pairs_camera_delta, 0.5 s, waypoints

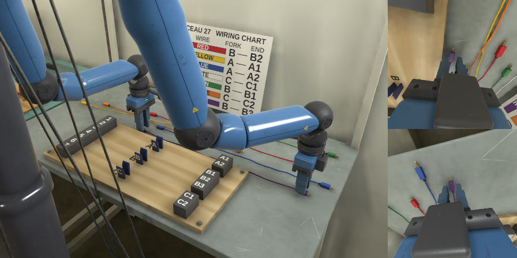R 301 158 986, 0 85 53, -56 44 -70, 20. L -182 -15 1268, 0 85 53, 55 -44 71, 20. Base. Camera 1534, 0 -85 -53

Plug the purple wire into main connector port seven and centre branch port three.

R: position x=+0 y=+8 z=+5 rotation rx=+0.1 ry=+0.0 rz=+0.0 grip=-20 | L: position x=+1 y=+8 z=+5 rotation rx=+0.1 ry=+0.1 rz=-0.1 grip=-20 | base forward=+0 left=+0 turn_left=+0.0
